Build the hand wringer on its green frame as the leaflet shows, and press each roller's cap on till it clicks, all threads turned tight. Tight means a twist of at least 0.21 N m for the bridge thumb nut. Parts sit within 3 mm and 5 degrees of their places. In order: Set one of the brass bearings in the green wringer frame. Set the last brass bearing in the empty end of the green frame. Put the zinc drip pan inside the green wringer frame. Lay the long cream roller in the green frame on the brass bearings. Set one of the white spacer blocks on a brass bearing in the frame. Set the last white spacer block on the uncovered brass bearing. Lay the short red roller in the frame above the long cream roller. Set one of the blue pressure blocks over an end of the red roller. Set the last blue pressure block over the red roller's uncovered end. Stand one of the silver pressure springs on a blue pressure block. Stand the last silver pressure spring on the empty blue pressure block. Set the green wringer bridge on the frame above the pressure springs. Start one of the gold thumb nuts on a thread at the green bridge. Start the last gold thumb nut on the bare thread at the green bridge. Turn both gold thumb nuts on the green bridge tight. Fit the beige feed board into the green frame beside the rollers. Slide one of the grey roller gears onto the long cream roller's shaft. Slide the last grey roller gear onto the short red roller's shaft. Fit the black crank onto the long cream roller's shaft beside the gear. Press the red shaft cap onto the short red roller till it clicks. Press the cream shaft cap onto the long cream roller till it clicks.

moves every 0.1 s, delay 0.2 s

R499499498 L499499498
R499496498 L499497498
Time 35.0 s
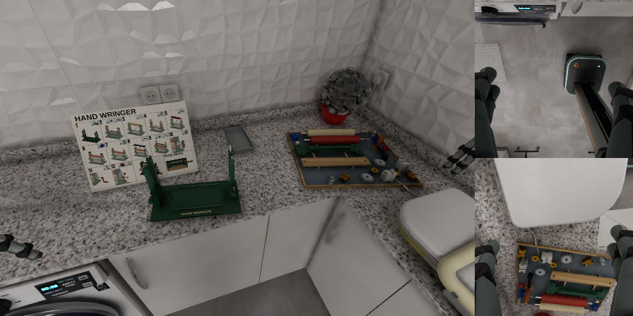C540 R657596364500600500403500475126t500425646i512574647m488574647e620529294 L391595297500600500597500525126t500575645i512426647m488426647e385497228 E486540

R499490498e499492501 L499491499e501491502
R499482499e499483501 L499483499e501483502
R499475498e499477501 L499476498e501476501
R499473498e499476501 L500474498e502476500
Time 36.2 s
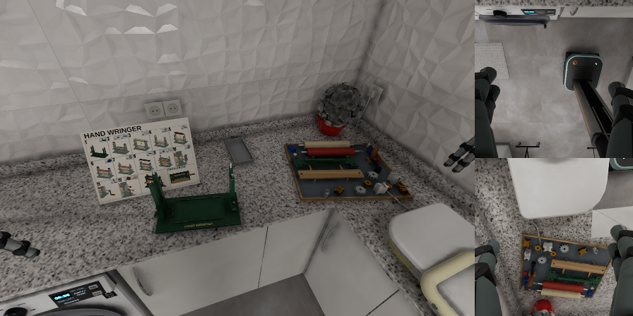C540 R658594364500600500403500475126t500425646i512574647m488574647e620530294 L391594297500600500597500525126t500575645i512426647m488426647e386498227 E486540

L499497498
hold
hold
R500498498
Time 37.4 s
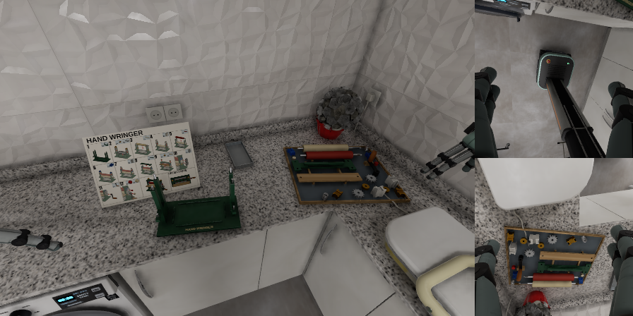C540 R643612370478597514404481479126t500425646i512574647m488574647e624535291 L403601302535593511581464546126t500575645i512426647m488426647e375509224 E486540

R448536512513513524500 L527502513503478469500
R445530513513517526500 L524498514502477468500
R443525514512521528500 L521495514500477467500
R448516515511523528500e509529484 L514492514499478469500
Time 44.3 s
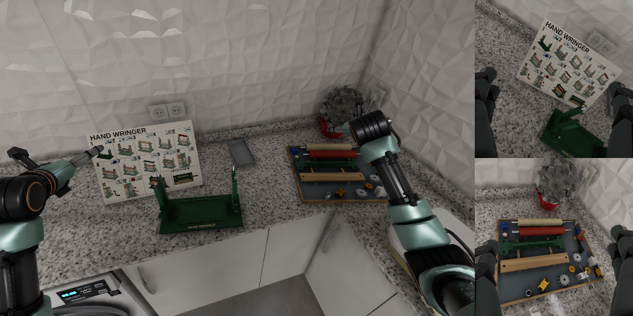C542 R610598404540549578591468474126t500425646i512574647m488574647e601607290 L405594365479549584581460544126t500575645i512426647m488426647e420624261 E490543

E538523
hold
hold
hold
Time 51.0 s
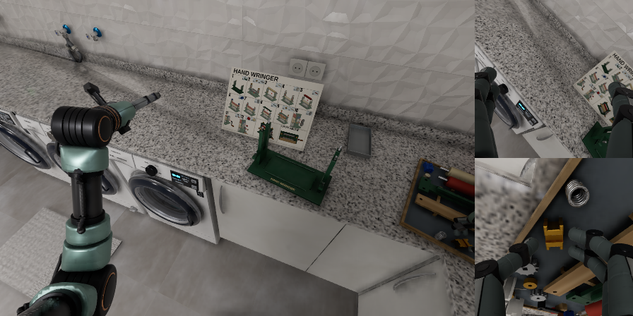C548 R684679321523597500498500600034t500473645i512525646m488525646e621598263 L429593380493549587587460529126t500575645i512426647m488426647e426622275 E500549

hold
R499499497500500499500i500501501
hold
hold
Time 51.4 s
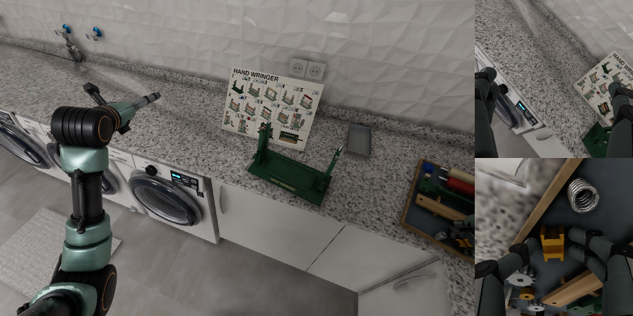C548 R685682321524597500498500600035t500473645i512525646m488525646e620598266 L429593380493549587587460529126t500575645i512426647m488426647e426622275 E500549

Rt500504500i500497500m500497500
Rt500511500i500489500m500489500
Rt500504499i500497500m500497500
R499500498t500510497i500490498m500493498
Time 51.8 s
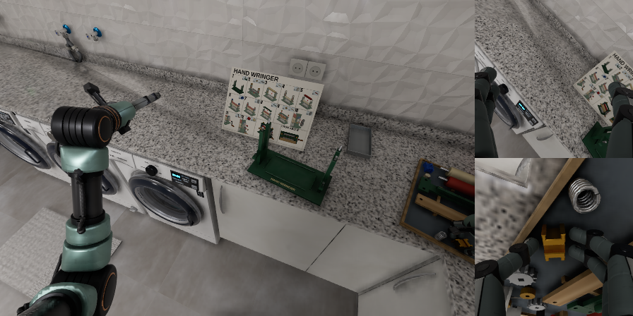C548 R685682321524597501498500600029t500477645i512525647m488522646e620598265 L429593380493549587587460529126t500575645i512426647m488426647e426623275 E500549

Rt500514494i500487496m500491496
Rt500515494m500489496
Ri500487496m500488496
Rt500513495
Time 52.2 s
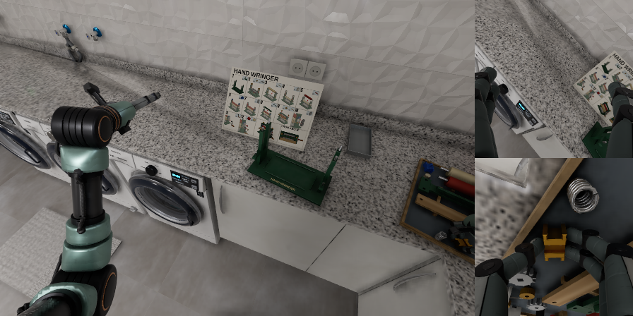C548 R685682321524597501498500600020t500482644i512520646m488519645e620598265 L429593380493549587587460529126t500575645i512426647m488426647e426622275 E500549

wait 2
R499498498
R499490498
R499480499t500511496i500490497m500490497
R497467502501499500500t500509497i500493498m500492498
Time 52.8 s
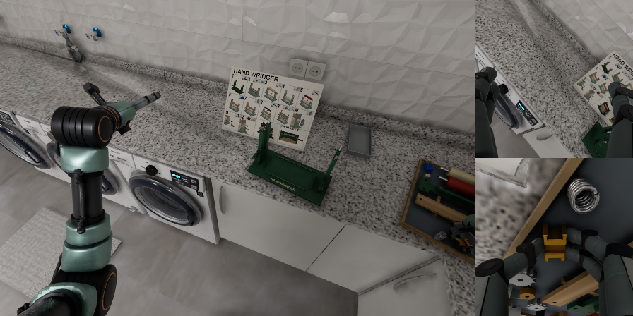C548 R685681321524597500498500600020t500482644i512519646m488519645e620598264 L429593380493549587587460529126t500575645i512426647m488426647e426622275 E500549

R490462507501497500500
R476467521501493501500t500511496i500491497m500491497
R463476535502488501500t500513495i500490497m500489497
R455483543502486502500t500514494i500489496m500488496
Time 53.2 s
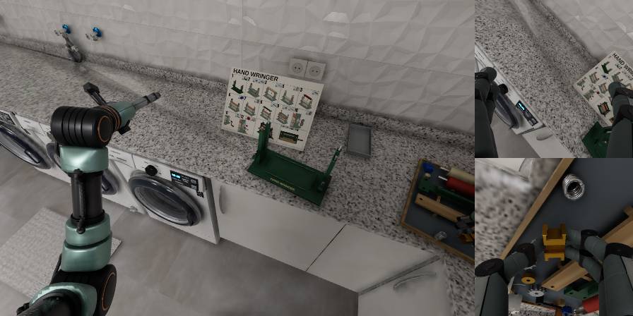C548 R683670323524597502495499600020t500482644i512519646m488519646e624596258 L429593380493549587587460529126t500575645i512426647m488426647e425622276 E500549

R455484544502486502500
R454482545502486501500t500515494i500488496m500488496
R454480543503486500500
R454477540504486500500
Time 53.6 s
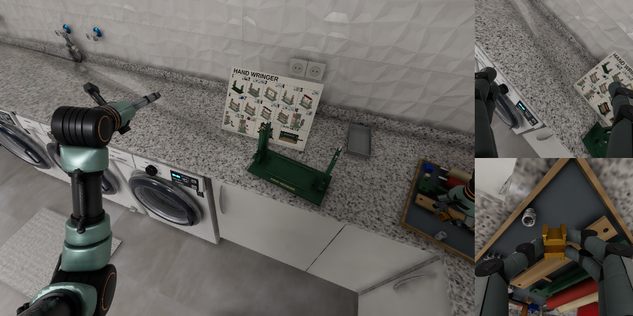C548 R665663341521597509476496597020t500482644i512519646m488518646e618600265 L429593380493549587587460529126t500575645i512426647m488426647e426622275 E500549

R455474538504486500500
R456471536503487500500
R456468535504487499500
R456467533504487498500
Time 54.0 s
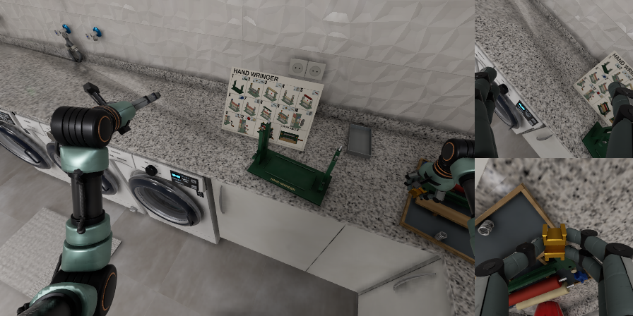C548 R647654359518597517457492590020t500482644i512519646m488518646e611603274 L429593380493549587587460529126t500575645i512426647m488426647e426623275 E500549

R455465531504487498500
R456463528504488498500
R456461525505488498500
R455461521504489497500
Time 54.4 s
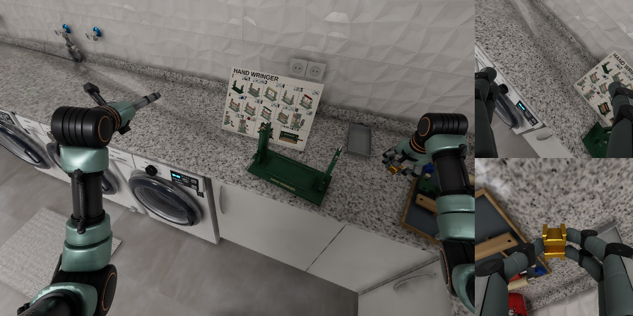C548 R626638374517595527439489578020t500482644i512519646m488518646e602604283 L429593380493549587587460529126t500575645i512426647m488426647e426622275 E500549

R453461519503489497500
R450461516502488497500
R449465511501488497500
R447477502497488497500
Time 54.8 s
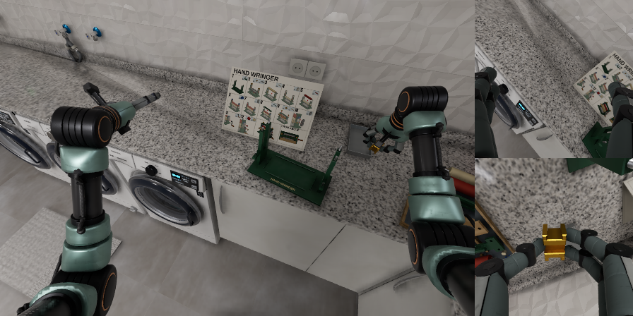C548 R609624382516593533428488568020t500482644i512519646m488518646e590604292 L429593380493549587587460529126t500575645i512426647m488426647e426622275 E500549

R448492494493488498500
R459515486489491499500
R474533483488495500500
R487536486491498500500
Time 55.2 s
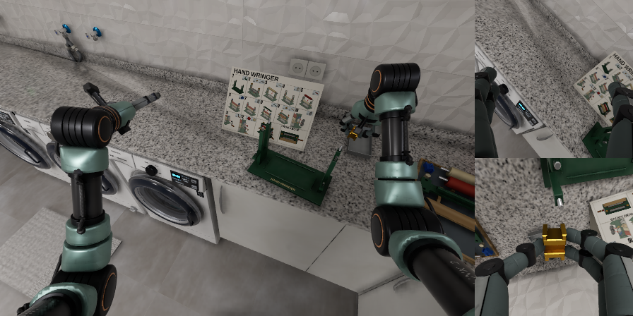C548 R589618383514594530417494555020t500482644i512519646m488518646e576605297 L429593380493549587587460529126t500575645i512426647m488426647e426622275 E500549

R497526493
R501513497
hold
hold
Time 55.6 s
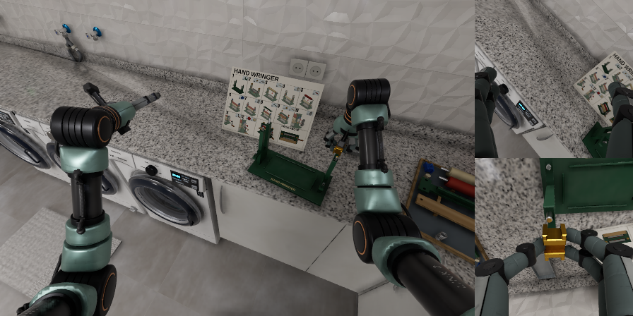C548 R584631378513597520415500553020t500482644i512519646m488518646e573609294 L429593380493549587587460529126t500575645i512426647m488426647e426622275 E500549

hold
R500499499500499501500
R502501498501497501500
R503503498501496501500
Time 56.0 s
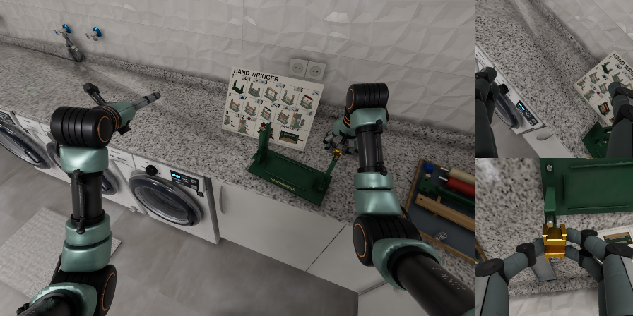C548 R584631378513597520415500553020t500482644i512519646m488518646e573609294 L429593380493549587587460529126t500575645i512426647m488426647e426622275 E500549

R502504497
R501505498
R500505498
R499504499
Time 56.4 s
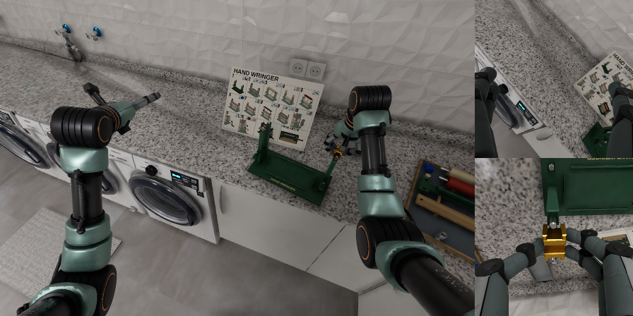C548 R584633378511597522413499550020t500482644i512519646m488518646e574610293 L429593380493549587587460529126t500575645i512426647m488426647e426622275 E500549

hold
hold
hold
Ri500489497m500487496
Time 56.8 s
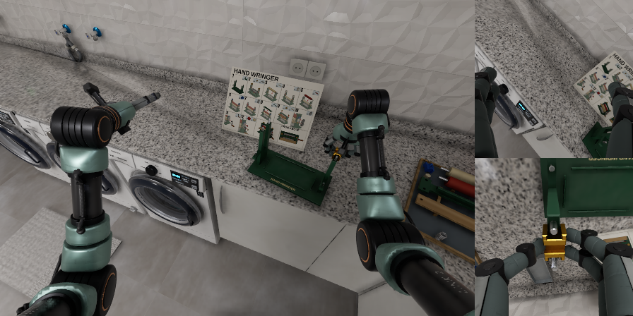C548 R585635378511597522413499550020t500482644i512519646m488518646e575610292 L429593380493549587587460529126t500575645i512426647m488426647e426622275 E500549

hold
R500504498t500512496i500490498m500488496
R500513498t500511496i500491497m500490496
R500518498504500498500t500510497i500492498
R499518498510500494500t500510497i500493498m500491497
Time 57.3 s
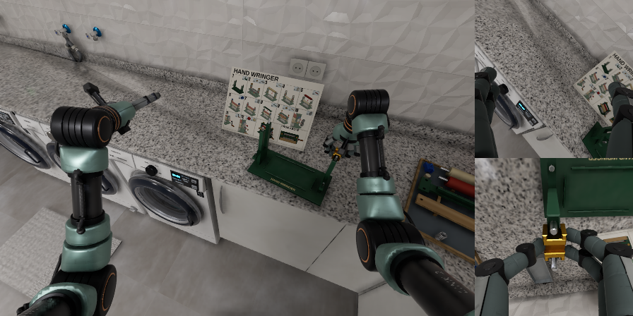C548 R585636378511597522413499550020t500482645i512519647m488518646e575611292 L429593380493549587587460529126t500575645i512426647m488426647e426622275 E500549

R498513497514500491500t500509497m500492497
R499509496517500490500i500494498
R499507496517500490500
R499507496517500489500t500509497m500493498
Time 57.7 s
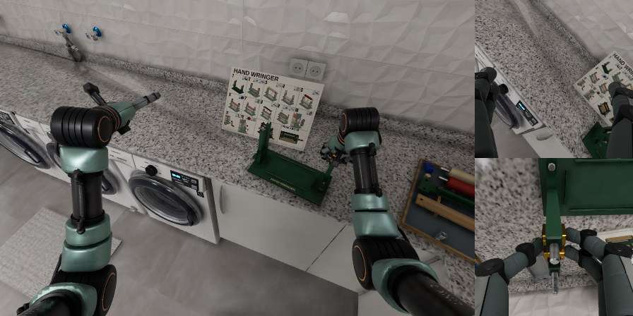C548 R584643378519591535413499550020t500481645i512519646m488518646e571620281 L429593380493549587587460529126t500575645i512426647m488426647e426622275 E500549

R499508497517500489500
R499508497517500489500i500495499
R499515497513500492500t500508497
R499523498507500495500m500492497
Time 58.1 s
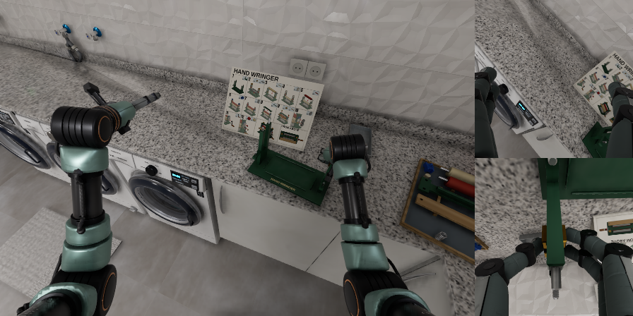C548 R584646378532577556413500550020t500481645i512519646m488518646e565627268 L429593380493549587587460529126t500575645i512426647m488426647e426622275 E500549

R500531499
R500531499500500500500
R500527499
R500518498
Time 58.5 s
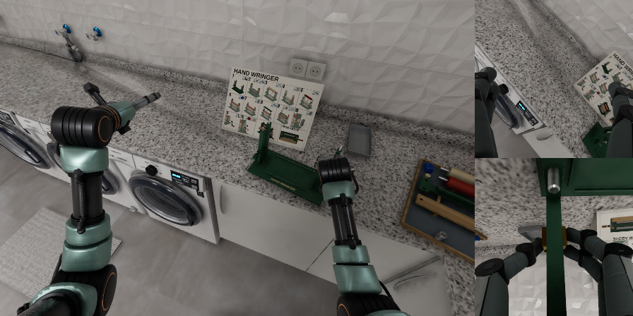C548 R584656378537569562413501550020t500481645i512519647m488518646e562629262 L429593380493549587587460529126t500575645i512426647m488426647e426622275 E500549

R500509498
R500503499
hold
hold
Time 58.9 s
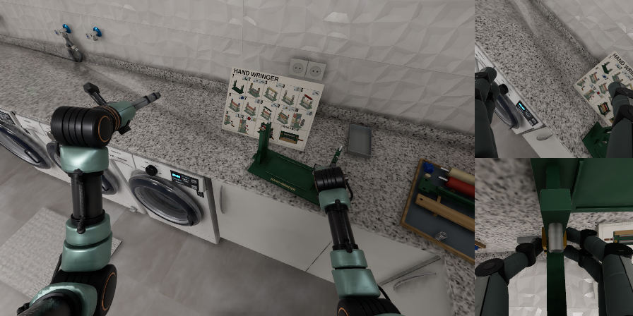C548 R584663378537569562413501550020t500481645i512519647m488518646e562629261 L429593380493549587587460529126t500575645i512426647m488426647e426622275 E500549

hold
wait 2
R501498499
hold
hold
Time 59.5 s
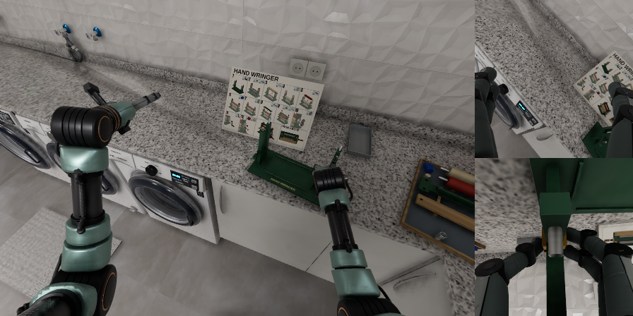C548 R584663378536569562413501550020t500481645i512519647m488518646e563629262 L429593380493549587587460529126t500575645i512426647m488426647e426622275 E500549

Rm500493497
R501499499t500504499i500497499m500497499
Rt500499500i500501500m500500501
Rt500498500i500502500m500501500
Rt500497500i500503500m500502500
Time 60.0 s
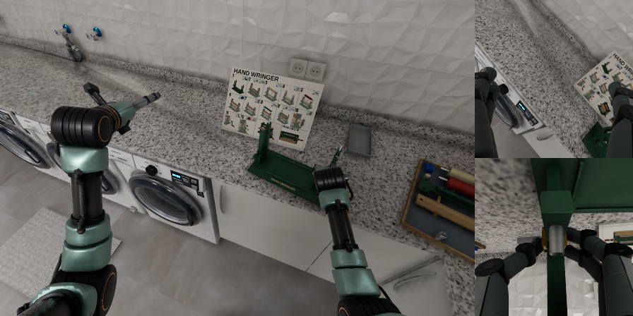C548 R584663378536569562413501550021t500481645i512520647m488519646e563629262 L429593380493549587587460529126t500575645i512426647m488426647e426622275 E500549

Rt500496500i500504500m500504500
Rm500504500
Rt500497500
hold
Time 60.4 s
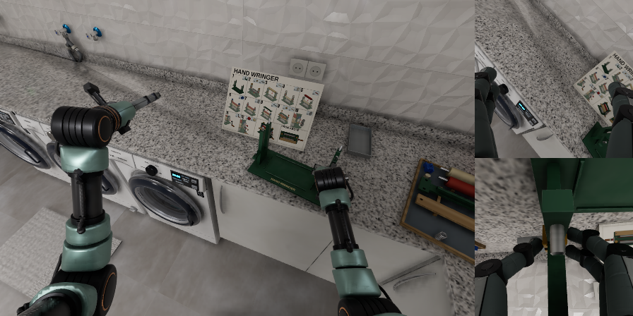C548 R585663378536569562413501550028t500477645i512523647m488522646e563629262 L429593380493549587587460529126t500575645i512426647m488426647e426622275 E500549

Rm500501500
Rt500499500
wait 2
R497493493
R492485486
R486473476
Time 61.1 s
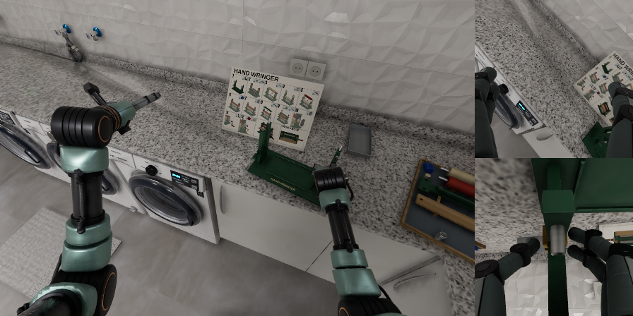C548 R584663378536569562413501550033t500475645i512525647m488524646e562629261 L429593380493549587587460529126t500575645i512426647m488426647e426622275 E500549

R484466468499499501500
R494470462495498501500
R509481462490496501500
R528495470486494501500
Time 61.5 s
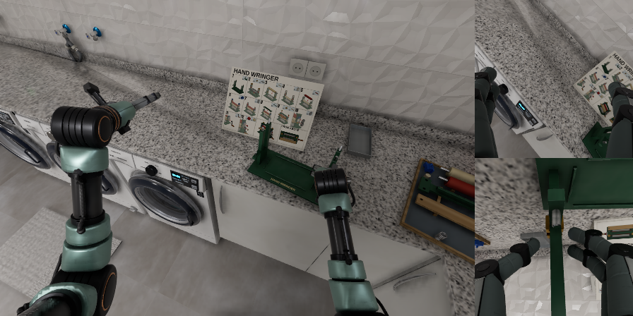C548 R579652367535570562413501549033t500475645i512525647m488524646e559631253 L429593380493549587587460529126t500575645i512426647m488426647e426622275 E500549

R542507483485493501500
R551512498485494501500
R550512510487495503500
R549511517488496504500
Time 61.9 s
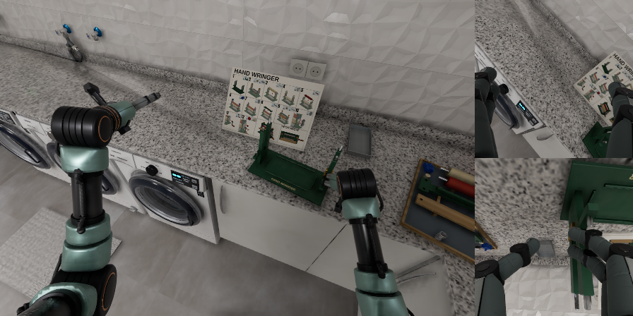C548 R591652357530581550409509540033t500475645i512525647m488524646e582628253 L429593380493549587587460529126t500575645i512426647m488426647e426622276 E500549

R549510519489496505500
R548508518490495506500
R549507517492495507500
R551507514493494507500
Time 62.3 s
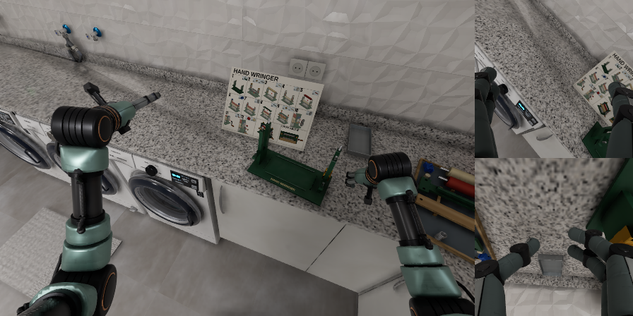C548 R612657364522590537406509533033t500475645i512525647m488524646e598618265 L429593380493549587587460529126t500575645i512426647m488426647e426622275 E500549

R551507512495494507500
R538505507497495506500
R526502503498496504500
R512500500
